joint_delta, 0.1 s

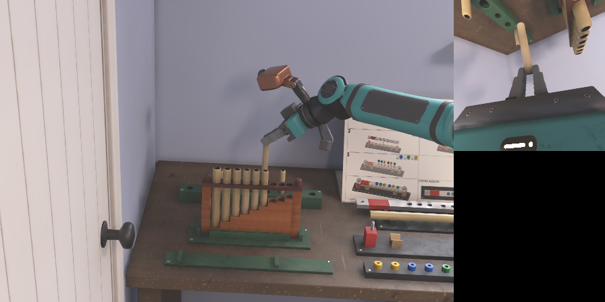R joints 40 3 97 40 42 -55, 711 -425 235, 76 -8 -64, 11 99 0, 14. Camera 376 1211 1008, 23 -87 -44, -96 -28 3

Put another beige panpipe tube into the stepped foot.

R485452516470518545486
